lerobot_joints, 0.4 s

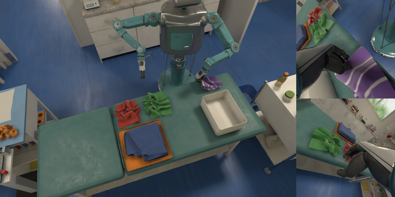R joints 69 86 -96 136 16 -51 81, 400 -332 862, 10 0 -99, 99 -1 10, 46, tips 15 16 125, 21 77 126, 4 77 126. L joints 41 40 -52 110 55 -83 -17, 402 182 797, -12 35 -93, -32 87 37, 4, tips 17 -38 124, 27 -55 125, 4 -58 125. Torso joints 290. Base. Camera 1543 -127 2253, -54 -9 -84, -6 100 -7
{"right_j1.pos": 69.2, "right_j2.pos": 86.3, "right_j3.pos": -96.2, "right_j4.pos": 135.7, "right_j5.pos": 15.5, "right_j6.pos": -50.5, "right_j7.pos": 80.6, "right_grip.pos": 48, "right_thumb_x.pos": 14.5, "right_thumb_y.pos": 16.2, "right_thumb_z.pos": 124.5, "right_index_x.pos": 21.2, "right_index_y.pos": 76.9, "right_index_z.pos": 125.8, "right_middle_x.pos": 4.4, "right_middle_y.pos": 77.1, "right_middle_z.pos": 125.6, "left_j1.pos": 41.4, "left_j2.pos": 40.3, "left_j3.pos": -51.8, "left_j4.pos": 110.4, "left_j5.pos": 54.9, "left_j6.pos": -83.4, "left_j7.pos": -17.1, "left_grip.pos": 4, "left_thumb_x.pos": 17.0, "left_thumb_y.pos": -37.6, "left_thumb_z.pos": 123.6, "left_index_x.pos": 26.9, "left_index_y.pos": -54.8, "left_index_z.pos": 124.7, "left_middle_x.pos": 4.2, "left_middle_y.pos": -57.9, "left_middle_z.pos": 125.4, "t1.pos": 290.2, "forward.pos": 0.0, "left.pos": 0.0, "turn_left.pos": 0.0}

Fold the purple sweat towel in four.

{"right_j1.pos": 69.1, "right_j2.pos": 86.2, "right_j3.pos": -96.2, "right_j4.pos": 135.7, "right_j5.pos": 15.5, "right_j6.pos": -50.6, "right_j7.pos": 80.6, "right_grip.pos": 48, "right_thumb_x.pos": 14.7, "right_thumb_y.pos": 15.9, "right_thumb_z.pos": 124.5, "right_index_x.pos": 21.1, "right_index_y.pos": 76.9, "right_index_z.pos": 125.7, "right_middle_x.pos": 4.4, "right_middle_y.pos": 77.2, "right_middle_z.pos": 125.5, "left_j1.pos": 41.6, "left_j2.pos": 41.9, "left_j3.pos": -50.3, "left_j4.pos": 112.5, "left_j5.pos": 57.2, "left_j6.pos": -84.2, "left_j7.pos": -16.8, "left_grip.pos": 0, "left_thumb_x.pos": 19.1, "left_thumb_y.pos": -67.8, "left_thumb_z.pos": 109.4, "left_index_x.pos": 19.6, "left_index_y.pos": -37.2, "left_index_z.pos": 116.2, "left_middle_x.pos": 4.4, "left_middle_y.pos": -46.4, "left_middle_z.pos": 120.4, "t1.pos": 290.2, "forward.pos": 0.1, "left.pos": 0.1, "turn_left.pos": 0.0}
